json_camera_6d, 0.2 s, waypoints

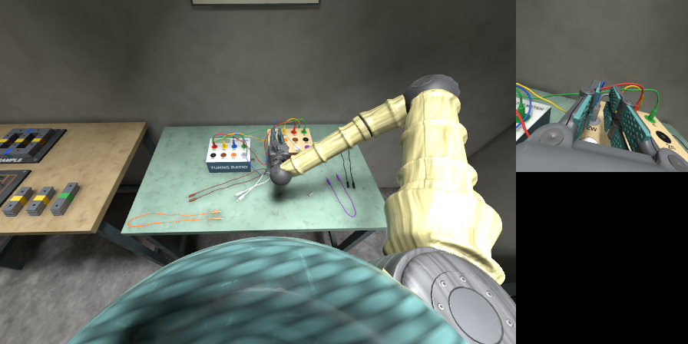R 84 -172 882, -2 -79 61, 100 -2 2, 18. Base. Head -16 53. Camera 809, 0 -60 -80
{"arm": {"position": [0.084, -0.172, 0.882], "rotation": [0.002, -0.611, -0.792, 1.000, -0.018, 0.016], "gripper": 0.018}, "base": [0.000, 0.000, 0.000], "head": [-0.279, 0.924]}

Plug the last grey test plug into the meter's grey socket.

{"arm": {"position": [0.086, -0.142, 0.850], "rotation": [-0.002, -0.618, -0.786, 1.000, -0.017, 0.011], "gripper": 0.018}, "base": [0.000, 0.000, 0.000], "head": [-0.278, 0.924]}
